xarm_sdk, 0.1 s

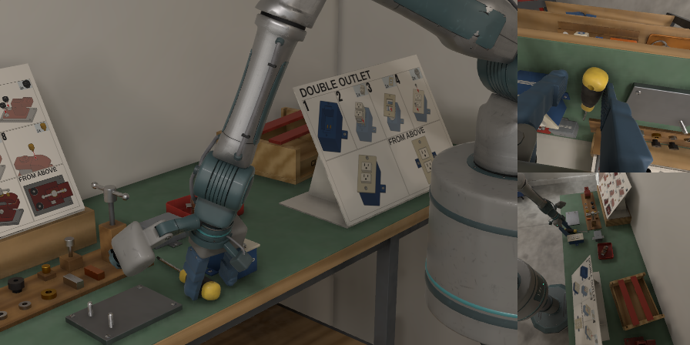R 316 495 878, 42 -4 -91, 9 100 -1, 56. Base. Camera -756 1248 1555, 72 -60 -34, -65 -76 -1
arm.set_servo_cartesian([315.9, 495.0, 877.7, -179.6, 25.0, 175.3])
arm.set_gripper_position(533)
base.move(0.0, 0.0, 0.0)

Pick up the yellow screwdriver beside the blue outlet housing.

arm.set_servo_cartesian([316.6, 494.7, 877.6, -179.6, 25.0, 175.3])
arm.set_gripper_position(156)
base.move(0.2, -0.2, 0.0)
